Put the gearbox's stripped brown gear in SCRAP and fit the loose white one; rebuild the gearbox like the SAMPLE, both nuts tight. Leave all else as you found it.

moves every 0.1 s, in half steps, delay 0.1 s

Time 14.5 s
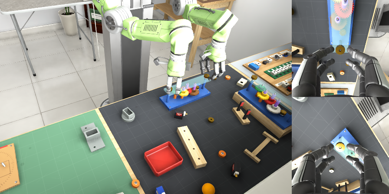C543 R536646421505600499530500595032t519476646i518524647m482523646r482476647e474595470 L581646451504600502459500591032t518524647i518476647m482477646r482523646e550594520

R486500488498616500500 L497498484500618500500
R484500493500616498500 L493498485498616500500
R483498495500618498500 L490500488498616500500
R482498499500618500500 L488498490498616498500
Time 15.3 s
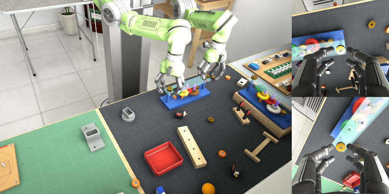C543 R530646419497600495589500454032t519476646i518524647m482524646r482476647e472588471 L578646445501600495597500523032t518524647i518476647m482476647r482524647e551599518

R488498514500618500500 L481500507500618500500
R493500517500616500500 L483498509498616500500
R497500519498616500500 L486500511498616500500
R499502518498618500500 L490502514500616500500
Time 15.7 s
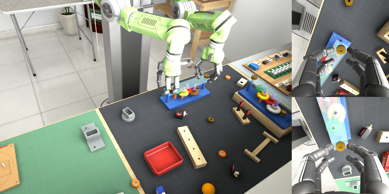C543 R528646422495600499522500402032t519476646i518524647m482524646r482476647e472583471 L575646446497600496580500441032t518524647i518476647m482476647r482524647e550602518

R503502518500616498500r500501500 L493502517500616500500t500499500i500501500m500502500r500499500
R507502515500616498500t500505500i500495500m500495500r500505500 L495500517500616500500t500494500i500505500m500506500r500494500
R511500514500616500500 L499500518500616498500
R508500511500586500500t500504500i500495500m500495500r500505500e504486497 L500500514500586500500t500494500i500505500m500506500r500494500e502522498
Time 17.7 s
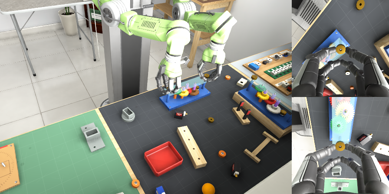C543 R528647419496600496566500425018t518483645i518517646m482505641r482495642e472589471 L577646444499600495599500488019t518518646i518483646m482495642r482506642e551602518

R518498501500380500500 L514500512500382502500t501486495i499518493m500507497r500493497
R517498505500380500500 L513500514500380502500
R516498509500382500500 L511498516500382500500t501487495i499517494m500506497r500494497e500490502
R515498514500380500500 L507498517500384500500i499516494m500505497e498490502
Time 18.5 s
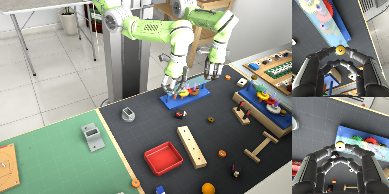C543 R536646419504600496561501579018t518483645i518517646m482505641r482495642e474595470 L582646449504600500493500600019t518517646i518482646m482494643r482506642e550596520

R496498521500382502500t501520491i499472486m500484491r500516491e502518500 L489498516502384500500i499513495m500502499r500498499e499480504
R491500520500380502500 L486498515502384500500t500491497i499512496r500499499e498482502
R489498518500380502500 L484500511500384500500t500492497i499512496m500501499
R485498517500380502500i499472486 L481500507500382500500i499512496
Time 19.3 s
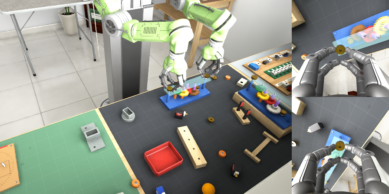C543 R534646427502600505407500537019t518482646i518517646m482506642r482494642e473601471 L576646453498600504406500465020t518518647i518482646m482493643r482507643e549585522

R492498499498458502500t500499500i500502500m500501500r500499500 L494498499500460500500t500501500i500498500m500498500r500502500e500498498
R500496498500518502500t500499499m500502499r500498499 L502498502500520500500t500502500i500498499m500497500r500502500
R510496498500576500500t500498500i500503500m500503500r500497500 L509496505500578500500t500503499i500497499m500496500r500504500
R513498496500608498500t500497499i500503500m500503500r500497500 L513498506500608500500t500505500i500495500m500489502r500510502
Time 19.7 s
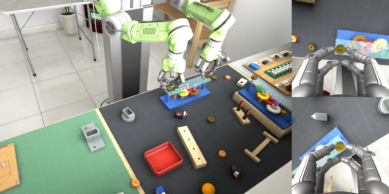C543 R533646427500600505401500516024t518479646i518519646m482508642r482493642e473601470 L575646453497600504415500447024t518520647i518480646m482492643r482509643e549585522

R513498494500616498500 L515498504500616500500t500503500i500497500m500488503r500511503
R510498488500616500500t500499500i500502500m500509502r500491502 L516498499500616500500m500489503r500510503
R506498487500616500500i500502500m500511503r500489503 L515498495500618500500r500506502
R504498485500618500500m500510503r500489503 L513498492498618500500m500496501r500504501
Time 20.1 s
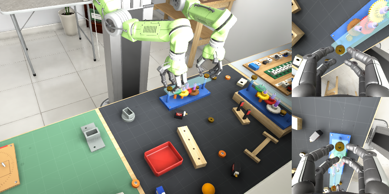C543 R536646425504600503446500584029t518477645i518522646m482512642r482488643e474598470 L579646453501600505404499527032t518524647i518476646m482480646r482520645e549589522

R501498484500618500500t500500501m500507503 L510500490498618500500
R495500485498616500500r500496502 L508498488500616498500
R492500487498616498500i500501500 L506498487500616498500
R490498490500616498500t500499500m500501500 L502498486500616500500
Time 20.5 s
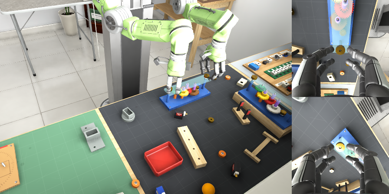C543 R536646421504600498540501592031t518477647i518523646m482523646r482477646e473595470 L582646450504600501469500595032t518524647i518476646m482476646r482523646e550593520

R488498490500616500500m500501500r500499500 L497498484500618500500
R486498490500616500500 L493500485498618500500
R483500495500618500500 L491500485498618500500
R482500499500618498500 L488498488500616498500
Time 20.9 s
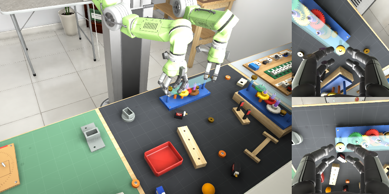C543 R534646419502600495592500539032t518476647i518524646m482523646r482476647e473592470 L581646447503600498544500590032t518524647i518476646m482476647r482523646e550596519

R480498503500616500500 L484498493500616498500
R483498507500616500500 L483498497500616500500
R486498511498618500500 L482498499500618500500
R488500512500616500500 L484498501498616500500
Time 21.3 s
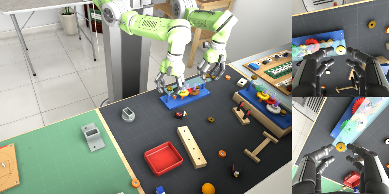C543 R530646419498600495589500453032t518476647i518524646m482524646r482476647e472588471 L578646445501600496597500524032t518524647i518476646m482476647r482523646e551598518

R490498514500616500500 L483500505498616500500
R493500517500618500500 L483500509500618500500
R495502519500616498500 L486500511500616500500
R499502518500616498500 L490502514500616500500
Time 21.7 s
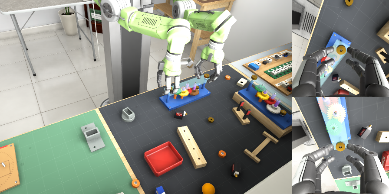C543 R528646422495600499521500402032t518476647i518524646m482524646r482476647e472583471 L575646446497600496580500440032t518524647i518476646m482476647r482523646e550601518

R503502518500616500500r500501500 L491502518500616500500t500499500
R507500515500616500500t500505500i500496500m500495500r500505500 L495502517500616500500t500495500i500504500m500505500r500496500
R509500515500616500500e502486500 L499500516498616500500e501534496
R508500511500588500500t500505500i500496500r500505500 L500500514498586500500t500495500m500505500r500496500
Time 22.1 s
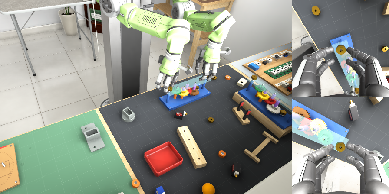C543 R529646425496600503439500421031t518477647i518523646m482523646r482477647e471578472 L573646449495600500506500400030t518522647i518477646m482477647r482523646e550603519

R505498505500540500500t500505500i500496500m500495500r500505500 L501500506500540500500t500499500i500504500m500505500r500496500
Rt501500500i500496500 Lt500501500i500504500r500496500
R498500500500500500500t501505498i500493498m500493498r500507498 Lt500499500i500499500m500501500r500499500
Rt500513494i500481492m500483492r500518492 L498500502t500490497i500512496m500512496r500489496
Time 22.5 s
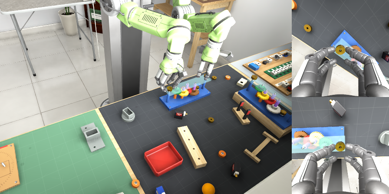C543 R530646427497600504413500451022t518481647i518519647m482517646r482483647e471578472 L573646450495600501467499406023t518519647i518480646m482483647r482518646e550607518

Rt500521490i500472486m500474486r500527486 Lt500481492i500523490m500523489r500478490
R498498500500488500500t500522490i500472486m500478488r500522487e500512500 L500500500500488500500t500476489i500531485m500529484r500472485
R493498495500446500500t500522490i500471486m500482491r500518490 L499498494500446500500t500481492i500525489m500515492r500485493
R488498492500406500500 L500498488500404500500t500489495i500515494m500504498r500496498
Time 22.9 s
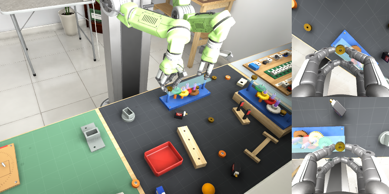C543 R530646427497600504415500448018t518483646i518517645m482506641r482495642e471579472 L573646450495600501470499405019t518517646i518482646m482495642r482506642e550607518

R490498488500388500500t500521491m500483491r500517491 L504498485502386500500
R493498485500384500500i500472486m500484491r500516491 L506498487502382500500t501488495i500516494m500505498r500495498
R497498484500384500500t500519492i500473488m500485492r500515492 L508498488500382498500t501482492i500522490m500511494r500488494
R500498486498384500500t500516494i500478491m500490495r500511495 L510498490500382498500t501481492i500524489m500513493r500486493
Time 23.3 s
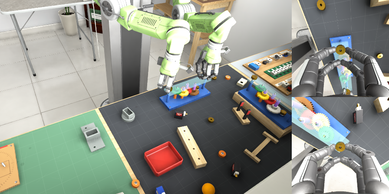C543 R528646423495600501486500401018t519483646i518517645m482505642r482495642e471583472 L574646446495600498554501416019t518518646i518483646m482495642r482507642e550604518

R504498487498382500500t500515494i501479492m500491496r500510496 L513498492500380500500t500481492
R508498486500382500500 L513498496500380500500i500523490
R510498490502382500500t500514495i501480492m500492497r500509496 L514498500500382500500t500482492i500522490m500512494r500488494
R513498494500384500500t500512495i501481492m500493497r500507496e504508497 L515498504500384500500t500483493i500521491r500489495e500494500
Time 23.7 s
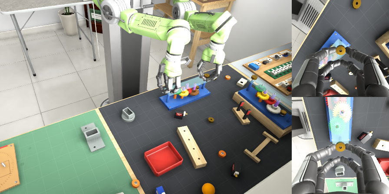C543 R528646420495600496559500419018t519483646i518518646m482506642r482494643e472586471 L577646445499600496598500478018t518517646i518483645m482495642r482506642e551601518

R516498497500382500500t500511496i501483493m500495498r500506497 L516498507500382500500e500496502
R516498501500382500500t500510496i501485494m500496498r500504498 L514498510500380500500m500511495r500490495
R517498503500382500500t500509497i501486495m500498499r500503499 L511498514500382500500i500520491m500510495
R516498507500384500500i501487495r500502499 L509498517500384500500t500484493
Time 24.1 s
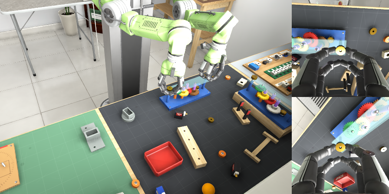C543 R532646418499600494600500494019t518483646i518518646m482506643r482494643e473589471 L580646445502600497579500561018t518517646i518483645m482495642r482506642e551600518

R514498512500382500500t500509497i501487496m500499500 L505498517500382500500i500520492r500491496
R511500514500384500500t500508497i501488496r500501500 L501498518500384500500t501485494i500520492m500509496
R509500517500384500500i501489496m500499500 L497498519500384500500
R505500519500384502500t500507497i501490497m500501500r500499500e502506500 L495500517500384500500t501486494r500492496e499488504
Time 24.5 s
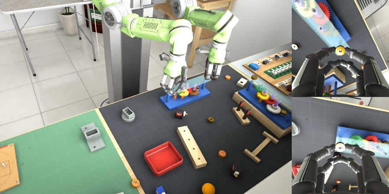C543 R535646419504600496569500573019t518482647i518518646m482507643r482493643e473592470 L582646449504600500504500600019t518517646i518482646m482495642r482506642e550595520

R501500520500384502500i501491497 L491500516500384500500i500519492m500508496
R498498521502382502500i501492497r500499500 L488498514500382500500t500487495r500493497
R495498519502382500500t500509496i501490496m500498499r500502499 L486498513500382500500i500518493m500507497
R491500518500382500500t500513495i501486494m500494497r500506497 L483498509500382500500
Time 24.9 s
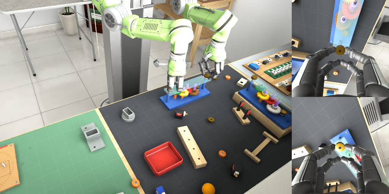C543 R536646423505600500489500599020t518481647i518517646m482508643r482492643e473594470 L580646452503600503426500567019t519517646i518482646m482495642r482506642e550592521

R489498516500384500500t500515494i501483493m500491496r500509496 L481500505500384500500t500487495
R486498515500384500500t500511496i501487495m500493497r500507497e500502500 L482500503500384500500t500491497i500512496m500504498r500496498e500484500
R484498511500384500500t500503499i500496499m500499500r500501500 L482498499500384502500t500498499i500504499m500501499r500499499e500486498
R483498507500394500500t500499500i500501500m500502501r500498501 L483498497500394502500t500501500i500499500m500499500r500501500e500486498
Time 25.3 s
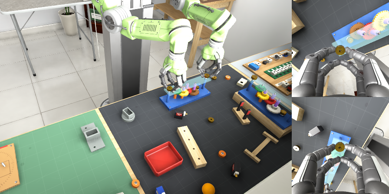C543 R535646426503600504416500555019t519482646i518517646m482506642r482494642e473595471 L577646453499600504401500486019t518517646i518482646m482495642r482507642e549587522

R490498504500438500500t500499500i500502501m500503501r500497501 L489498498500438500500t500501500i500499500m500499500r500501500
R498496502500490502500t500498500i500503500m500503500r500497500 L498498500500490500500t500502500i500499500m500498500r500502500
R506496501500550500500t500498500i500503500m500503500r500497500 L507498505500550500500t500502500i500498500m500498500r500502500
R511498496500596500500t500495500i500505500m500509501r500491501 L513496506500596500500t500505500i500495500m500491502r500509502
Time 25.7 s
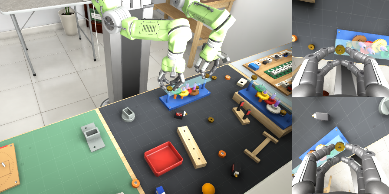C543 R533646427501600505401500515025t519479647i518520646m482509643r482491643e473596471 L575646453497600504415499447024t518519646i518480646m482493643r482509643e549586522

R513498492500616500500t500497499i500503500m500511502r500489502 L515496504500614500500m500488503r500511503
R512498490500618500500t500499500m500511503r500489503 L514498502500616500500i500498500m500488503r500511503
R508498488500616500500i500501500r500492502 L516500497498616500500m500491502r500508502
R506498487498616500500m500504501 L515500495498618498500
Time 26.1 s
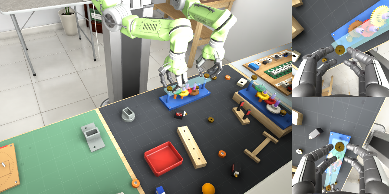C543 R535645425504600503437500578031t519476646i518523646m482519645r482481645e473593471 L578646453500600505401499516032t518524646i518475646m482482645r482518645e549588522

R502500486498616498500m500502501 L513498492500618498500m500497501r500503501
R498500486500616498500 L508498488500616500500
R495498485500616500500m500501500 L506498487500616500500m500499500
R491498485500616500500 L504500485500616498500m500499500
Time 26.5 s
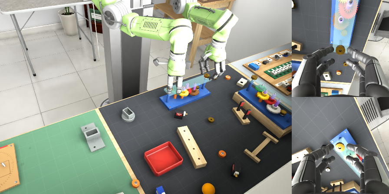C543 R536646422505600499519500598031t519476647i518524646m482523647r482477646e473590471 L581646451503600502450500586032t518524646i518476646m482477647r482523647e550592521

R488498488500618500500 L499500484500618500500
R486498490500618500500 L495498485500618500500
R485498495498616498500 L492498487498616500500
R484500499498616500500 L490498488498616500500
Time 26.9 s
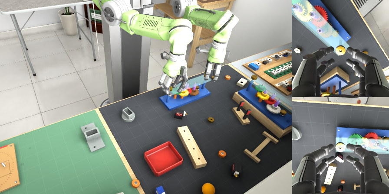C543 R534645419502600496588500548031t519476647i518524646m482524646r482477646e473587470 L581646447504600499535500594032t518524646i518476646m482476646r482523647e550595519

R482500501500616500500 L486498490500616500500
R483498505500616498500 L485500495500616498500
R483498507500616500500 L483498497498616500500
R486498511500618500500 L482498499500618500500
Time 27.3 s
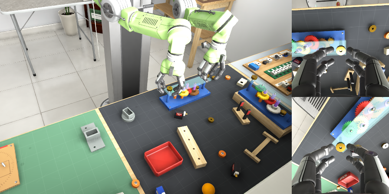C543 R530645419498600495593500464031t519476647i518524646m482524646r482477646e472583471 L579646445501600496594500534032t518524646i518476646m482476646r482523647e551598518

R488498514500616500500 L482500503500616500500
R491500518500616500500 L483500507500616500500
R495500517500616500500e500486500 L486500511498616500500e500532498
R497502519500618500500 L488500512498618500500
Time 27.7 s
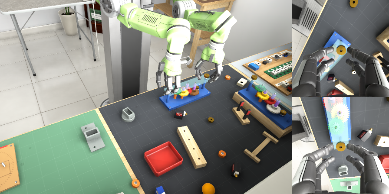C543 R528645421495600498532500405031t519476647i518524646m482524646r482477646e472578471 L575646445497600496586501450032t518524646i518476646m482476646r482523647e550600518

R503502518500616498500 L493502516500616500500
R505502517500616498500t500504499i500497500m500497500r500502500 L493502517500616500500t500497500i500503500m500503500r500496500
R507500515500616500500t500505499i500496500m500496500r500504500 L497500517500616500500t500495500i500504500m500505500r500495500
R508500513500606500500t500505500i500496500m500496500 L499500516500604500500i500500501r500495500
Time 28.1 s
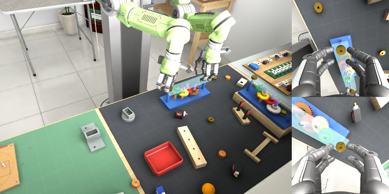C543 R528646425496600503447500415030t519477647i518523646m482523646r482477646e471578472 L573646448495600499516500401032t518523646i518476646m482477646r482523647e550605518

R507500507500564500500t500504500i500496500m500496500r500504500 L500500510500562500500t500495500i500499500m500505500r500495500
Rt500499500i500496500m500496500r500504500 L501500504500522500500t500498499i500504499m500503499r500496499
Rt500503499i500495499m500496499r500504499 L500500502t500490496i500517494m500514494r500485494
Rt500510496i500487495m500488495r500512495 Lt500483492i500527489m500524489r500476488
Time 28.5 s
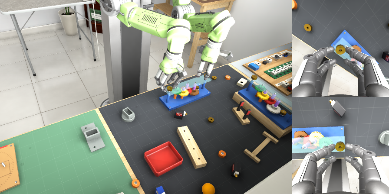C543 R530646427497600504413500451023t519481647i518519647m482518646r482482646e471578472 L573646450495600502466500406026t518519647i518477647m482482646r482517647e550606518

Rt500516494i500480491m500481491r500519492 Lt500485494i500521491m500518492r500482491
R498498500500490500500t500517493i500478490m500481491r500518492e500512500 L500498500500488500500t500492497i500511497m500501500r500499500
R493498495500448500500t500518493i500476490r500513495e500520500 L499498494500446500500
R490498490500404500500t500519493i500475489m500488495r500512495 L498498488500404500500
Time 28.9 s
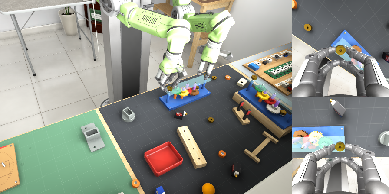C543 R530646427497600504415500448019t519482646i518517646m482506641r482494641e471579472 L573647450495600502469500405020t518518646i518482645m482493642r482505642e550606518

R492498487500386500500t500521491i500473487m500486493r500514493 L502498486500386500500t500489496i500514495m500505498r500495498
R494498487500384500500t500522490i500470485m500483491r500516491 L505500485500382500500t500486495i500517493m500508497r500492496
R496498487500384500500t500520491i500472487m500485493r500514492 L508500488500382500500t500484493i500520491m500511495r500490494
R500498486500382500500t500517492i500475489m500488494r500512494e502524498 L510498490500382500500t500482492i500523489m500513493r500487493
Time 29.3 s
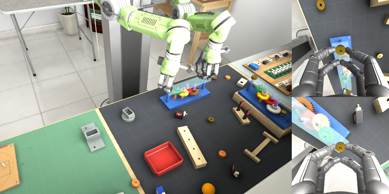C543 R528646423495600501487500401018t519483646i518517646m482505641r482495642e471584472 L574646446495600497555500416019t518517646i518482646m482493642r482505642e550603518

R504498485498382500500t500516494i500477491m500491496r500509496e502526498 L513498494500382500500t501480491i500526488m500515492r500485492
R506498487500384500500t500514494i500479491m500492496r500508496e504522497 L516498497502382500500i500527487m500516491r500484491
R510498490500384500500t500514495i500480492m500493497r500507497e505520495 L516500501502382500500t501479490
R513498494500384500500t500512495i500481493m500495498r500505498e505520495 L515500505500382500500
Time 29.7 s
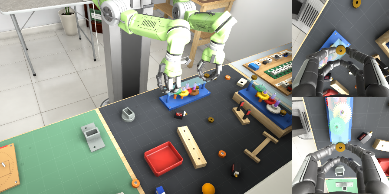C543 R529646420496600497559500419018t519483646i518518646m482505642r482494642e472587471 L577646444498600495598501478019t518517646i518483645m482494642r482505641e551601518

R513498496500384500500i500482493m500496498r500504498e506518497 L514498510500382500500
R514498500500384500500t499511496i500484494m500496499e506518497 L512498512500384500500
R515498504500384500500m500497499r500503499e504518497 L509500515500384500500
R515498505500382500500t500510496i500485495m500498499r500502499e506518497 L507500517500382500500
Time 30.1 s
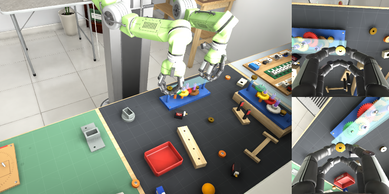C543 R532646418500600495600500504019t518483646i518518646m482506643r482494642e473593470 L581646446503600496573501569018t519517645i518483645m482494642r482505641e550598519

R514498510500382500500i500486495 L503498518500382500500
R512498512500382500500t500510496m500499499r500501499 L499498518500382500500
R509498515500384500500i500487495 L497500519500382502500e499486504
R507498517500384500500i500486495m500498499r500502499 L493498519500384502500e499486504
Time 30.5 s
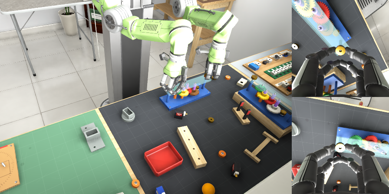C543 R536646420504600497560500580019t519482647i518517646m482507642r482493643e474596470 L582646449505600500493500600018t519517645i518483645m482494642r482505641e550594520

R503498520500384500500t500512495i500484494m500496498r500504498 L489498516500384500500e499484504
R499498518500382500500t500514494i500483493m500494497r500506497 L486500515500384500500
R495498519500384500500t500515494i500483493m500493497r500507497 L484498511500384500500
R493498517500384500500i500482493r500507497 L483498509500384502500
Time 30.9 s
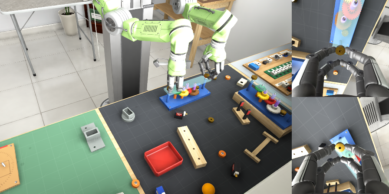C543 R536646423505600500488500599019t518482646i518517646m482506642r482493642e474598470 L580646452503600503426500567018t519517645i518482645m482494642r482505641e549591522

R489498516500384500500i500481492m500493497r500508497 L481498505500382502500
R486498515500382502500t500511496i500487495m500495498r500505498 L480498501500382500500t500486494i500520492m500512494r500489494
R484498511500384502500t500503499i500496499m500498499r500501499 L481498497500384500500t500496498i500506498m500504498r500497498e500484500
R483498509500394500500t500499500i500501500m500501500r500499500e502506500 L483498497500394500500t500501500i500499500m500499500r500501500e500494498
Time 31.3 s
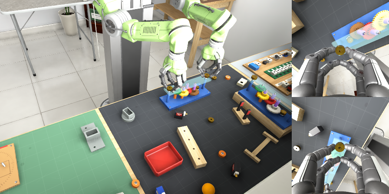C543 R534646426502600504411500545019t519482647i518517646m482506642r482494642e473601470 L576646453499600504403500475019t519517645i518482645m482494642r482505641e549585522

R489496504500438500500t500499500i500501500r500499500 L489498498500436500500t500501500r500501500e500500498
R496496501500490500500t500498500i500502500m500502500r500498500 L498496500500490500500t500502500i500499500m500498500r500501500
R506496499500550500500t500498500i500502500m500503500r500497500e506500497 L507496505500550500500t500502500i500499500m500498500r500502500e502498498
R511498496500596500500t500496499i500505499m500509501r500491501 L513496506500596500500t500504500i500497500m500497500r500503500
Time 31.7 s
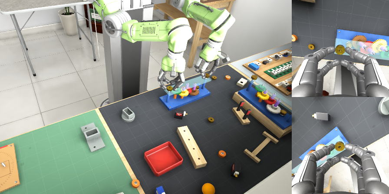C543 R533645427501600505401500515024t519479647i518519646m482508642r482492642e473601470 L575646453497600504415500447024t519519646i518479646m482492642r482507642e549585522

R513498494500616500500i500504500m500512503r500489503 L515498505500614500500t500502500
R512498490500618500500t500499500m500511503r500489503 L516498501500616500500i500498500m500491502r500510502
R510498488500616500500m500508503r500492503 L516498497500618500500t500501501m500489504r500512504
R506498487500616498500m500505502 L513500494500618500500m500489504r500511504
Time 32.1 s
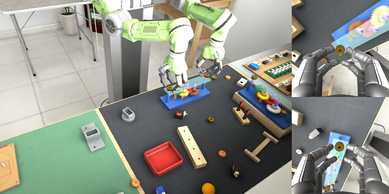C543 R536645425504600503446500584031t519476646i518523646m482519645r482480645e474598470 L579646453501600505404500527029t519522646i518477646m482486643r482513643e549588522

R502498486500618498500i500501500r500497501 L511500492498618500500t500502501i500499501r500507503
R499498484500618500500 L510498488498616500500m500496501r500504501
R495500485500616500500m500501500 L506498487500616498500
R491500485498616500500m500501500 L504498485500618498500
